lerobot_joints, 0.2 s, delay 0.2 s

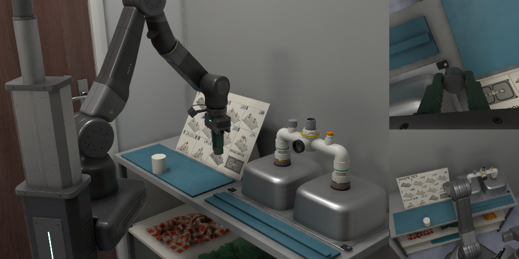R joints 37 39 97 0 43 17, 378 -320 156, 0 0 -100, 81 58 0, 27. Torso joints 470. Base. Camera -1185 -648 781, 91 24 -33, 24 -97 -5
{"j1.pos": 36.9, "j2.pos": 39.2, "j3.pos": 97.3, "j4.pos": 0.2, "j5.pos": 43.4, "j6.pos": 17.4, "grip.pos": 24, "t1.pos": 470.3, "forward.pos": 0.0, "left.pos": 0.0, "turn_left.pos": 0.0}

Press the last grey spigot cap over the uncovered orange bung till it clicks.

{"j1.pos": 47.8, "j2.pos": 37.4, "j3.pos": 84.6, "j4.pos": -0.2, "j5.pos": 57.9, "j6.pos": 6.8, "grip.pos": 14, "t1.pos": 470.3, "forward.pos": 0.0, "left.pos": 0.0, "turn_left.pos": 0.0}
